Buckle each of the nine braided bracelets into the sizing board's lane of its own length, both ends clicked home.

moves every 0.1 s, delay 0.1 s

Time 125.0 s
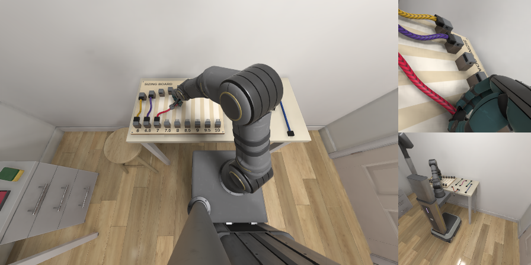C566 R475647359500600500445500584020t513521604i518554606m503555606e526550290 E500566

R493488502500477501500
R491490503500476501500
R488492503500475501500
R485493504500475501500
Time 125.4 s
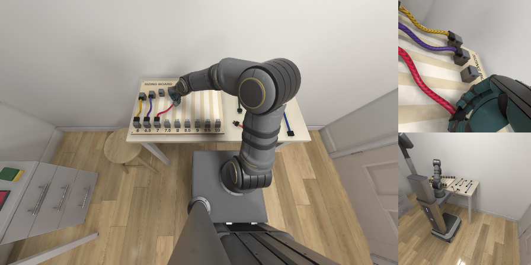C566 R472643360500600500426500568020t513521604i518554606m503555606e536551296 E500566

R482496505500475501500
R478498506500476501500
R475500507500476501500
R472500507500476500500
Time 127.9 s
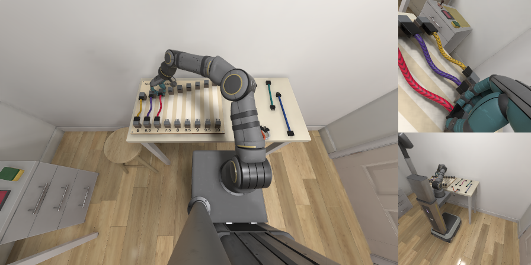C566 R450642371499600500400499497020t517522604i519554605m504554605e533580323 E500566

hold
hold
hold
R503500505
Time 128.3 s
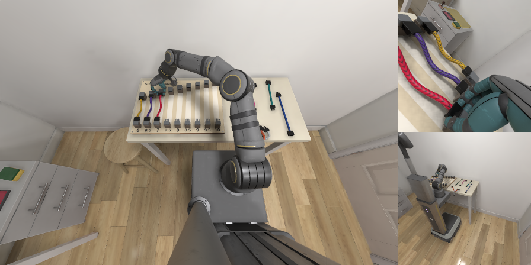C566 R450642372499600500400499495019t520522604i519555605m504554605e532581324 E500566

R502500502
R501499499
R500499497
hold
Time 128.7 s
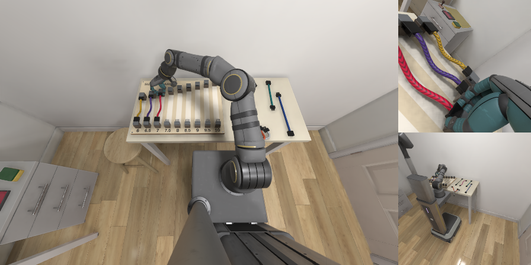C566 R450642371499600501400499495020t519522604i519554605m503554605e533580323 E500566

hold
R501500499t499526490
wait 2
Rt499520493i499486495m500493497
Rt500507499i499495499m500497500
Rt500499500i500501500m500501500
Rt500499500
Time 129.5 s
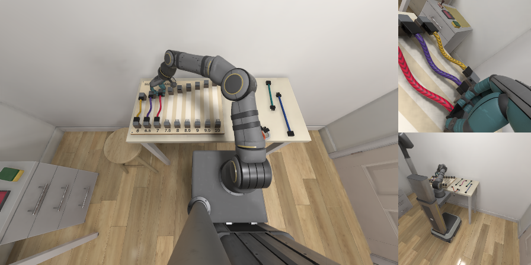C566 R450642371499600501400499496021t518521605i518555606m503555605e533579322 E500566

Rt500499500i501502500m500502500
Rt500499500i500502500m500502500
Rt500497500i500504500m500504500
Rt501496500
Rt500498500
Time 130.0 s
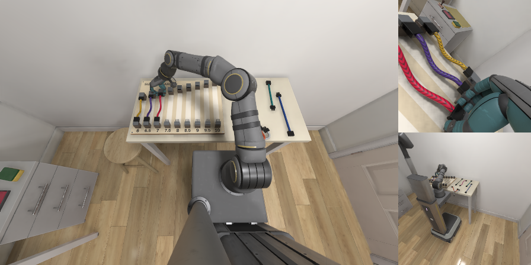C566 R450642370499600501400499496027t517518605i519559606m503557605e533579322 E500566

Rm500503500
R500498500t499499500i500503500m500506500
R501495501500502500500t497498500i500504500m501508501
R502490501500504500500t496498500i499503500m501509501
R505487502500510500500t497499500
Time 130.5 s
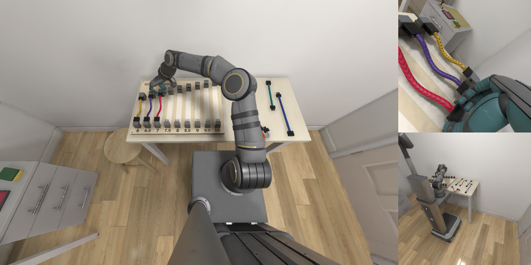C566 R450642370499600501400499496034t517516605i519562606m503562605e533579322 E500566

R509485503500515500500t498500500m500499500
R513486503500520500500
R515488503500522500500
R518491502500523500500t499500500
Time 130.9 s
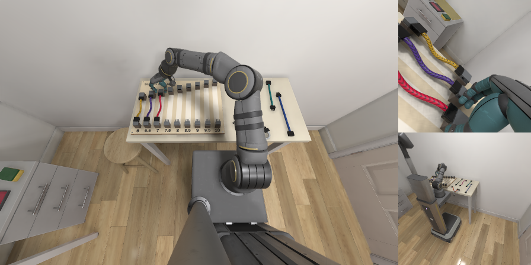C566 R452638371499600501401499511037t514515605i518564606m504565605e535573319 E500566

R519492502500524500500
R521494501499524500500
R522495501500524500500
R523496500500524500500
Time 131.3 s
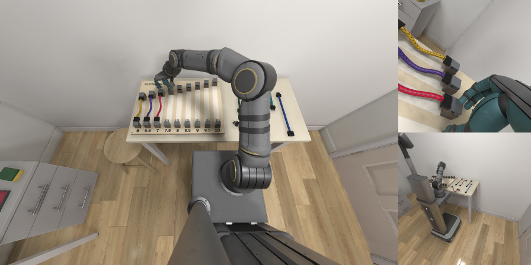C566 R459635372500600501408499539036t513515605i518564606m504564605e537564312 E500566

R524497500500524500500
R526498500500524500500
R527500500500523500500
R528501499500523500500
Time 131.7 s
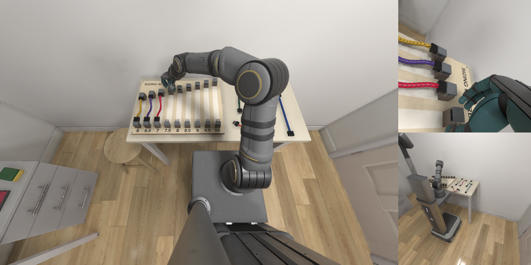C566 R466634372500600501422499563036t513515605i518564606m504564605e536556303 E500566

R529502499500524500500
R531503498500524500500
R532504498500524500500
R533505498500524500500
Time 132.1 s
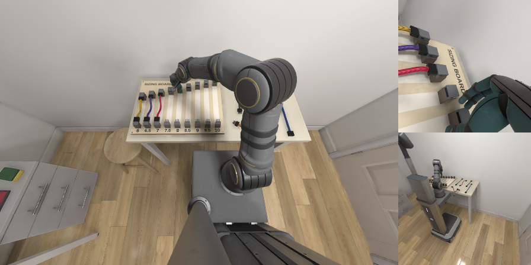C566 R476635372500600501443499582036t513515605i518564606m504564605e533551295 E500566

R534506499500524500500
R536508499500524499500
R538510499500524499500
R540512500500524500500
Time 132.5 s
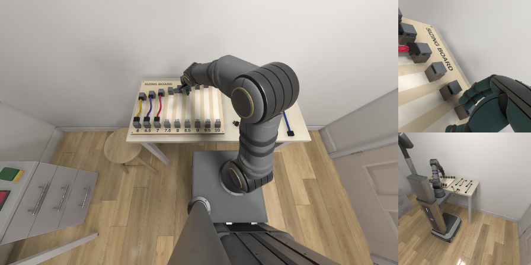C566 R487637371500600501468499595036t513515605i518564606m504564605e530548288 E500566

R541511501500524500500
R543509502500524500500
R544506502500524500500
R546504500500524500500
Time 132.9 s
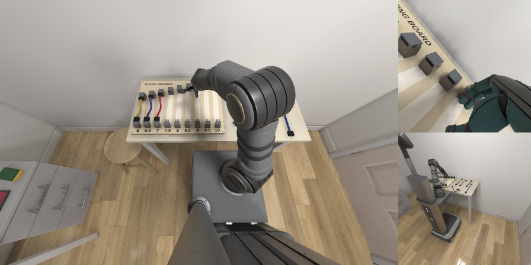C566 R501641371500600501496499600036t513515605i518564606m504564605e527548285 E500566

R546501498500524500500
R548499496499524500500
R548498495499524500500
R549497494500524500500
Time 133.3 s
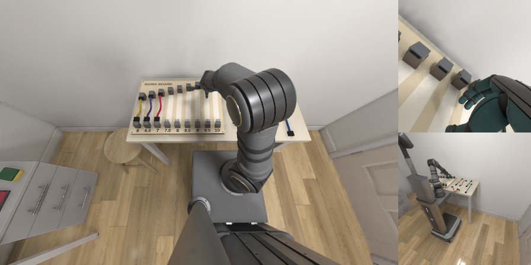C566 R516642370500600501524499597036t513515605i518564606m504564605e527547283 E500566

R550497493500524499500
R550497492500524499500
R550498491500524500500
R551498491500524500500
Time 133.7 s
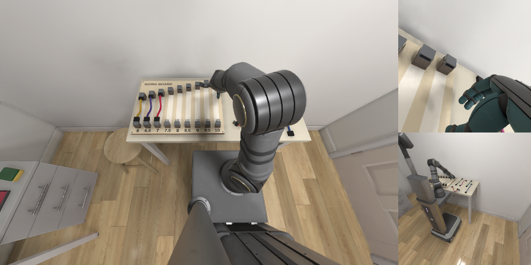C566 R531641368500600500547500588036t513515605i518564606m504564605e530546282 E500566

R551498490500524500500
R552498490500524500500
R552498490500524500500
R552498490499524500500
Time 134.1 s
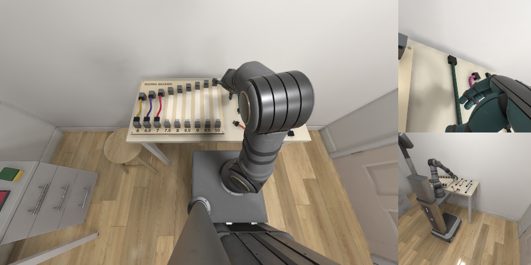C566 R550640364500600501572500569036t513515605i518564606m504564605e532546282 E500566

R552498489499524499500
R552498489500524499500
R553498488500524499500
R553498489500524500500
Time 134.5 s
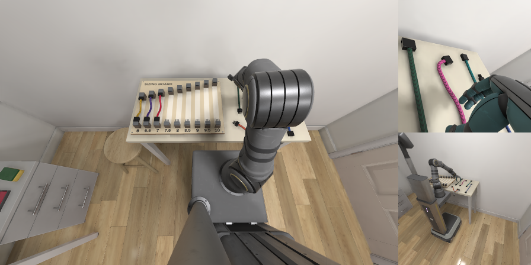C566 R568640360500600500589500546036t513515605i518564606m504564605e533546284 E500566

R553498489500524500500
R554499488500524500500
R553499488500523500500
R549499489500521500500
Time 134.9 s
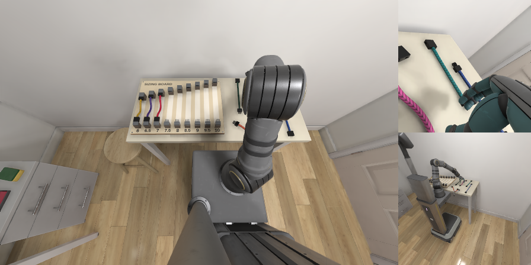C566 R586639356500600500598500519036t513515605i518564606m504564605e534548290 E500566

R542499491500518500500
R531499493500514499500
R521500495500510499500
R511500497
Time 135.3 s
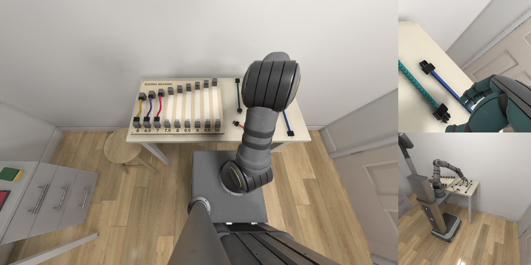C566 R600639353499600500600501498036t513515605i518564606m504564605e536551296 E500566

R505500499500502500500
hold
hold
hold
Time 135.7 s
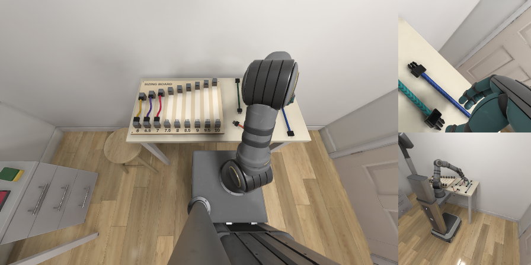C566 R604639352500600500600500491036t513515605i518564606m504564605e537552298 E500566

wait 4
R500506503
R500513506
R500525509
R501532511
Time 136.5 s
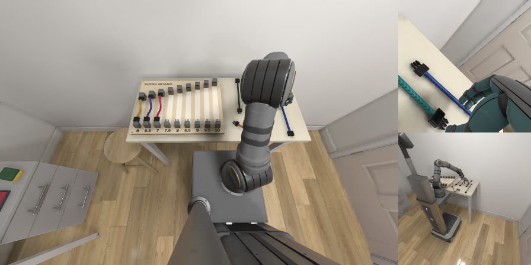C566 R604642353500600500600500491036t513515605i518564606m504564605e536553299 E500566

R500531508
R500524506
R500513502
hold
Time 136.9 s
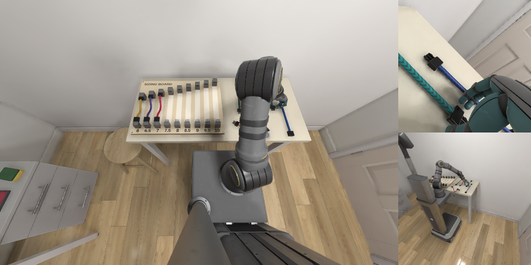C566 R604651355500600500600500491036t513515605i518564606m504564605e536558306 E500566

hold
Rt500503500i500496500m500497500
Rt500506500i500494500m500495500
Ri500494500m500495500
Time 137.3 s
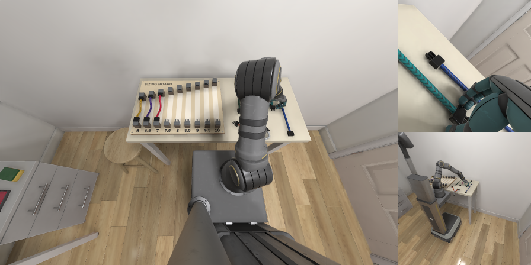C566 R604652356500600500600500491034t513516605i518562606m504563605e536559307 E500566

Rt500505500i500493500m500495500
Rt500505500i500493500m500495500
Rt500505500i500495500m500495500
Rt500500499i500499500m500497500
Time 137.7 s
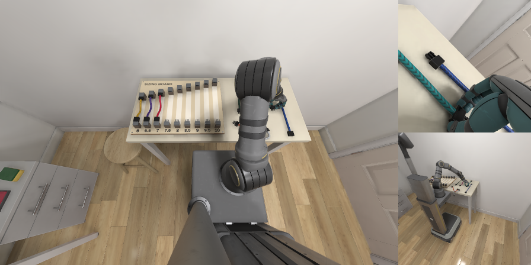C566 R604652356500600500600500491023t513520605i518556606m504557606e536559307 E500566

Rt500508498i500493498m500498499
Rt501516495i500488496m500496498
Rt502522494i499485495m500495498
Rt502521494i499486495m500495498
